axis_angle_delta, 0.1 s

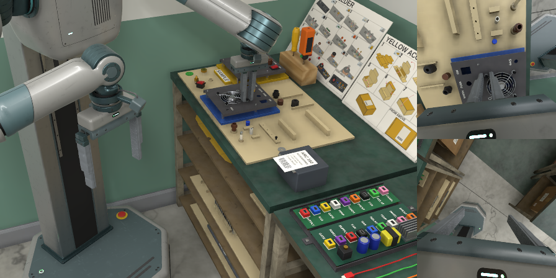R 467 -232 300, 0 0 -100, 0 -100 0, 128. L 273 560 67, 0 0 -100, -47 -88 0, 18. Base. Camera 1230 -819 1027, -52 63 -57, 77 64 1

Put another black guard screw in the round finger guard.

right position: 0.0 0.0 0.0
left position: 0.0 0.0 0.3; rotation: 0.49 -0.84 0.21 0.1; gripper: 2.3
base: 0.0 0.0 0.0
